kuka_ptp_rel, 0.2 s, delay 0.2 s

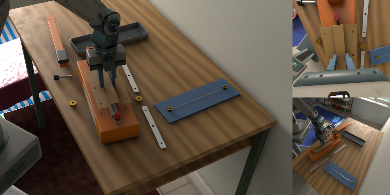R joints 56 20 34 121 -17 43 -61, 424 -197 116, 0 0 -100, 76 -64 0, 26. Torso joints 451. Base. Camera -327 -757 909, 64 36 -68, 52 -86 4

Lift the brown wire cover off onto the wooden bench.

PTP_REL {A1 -3.98, A2 5.11, A3 -1.38, A4 -8.02, A5 -1.90, A6 3.52, A7 2.15}
GRIP(0.4)
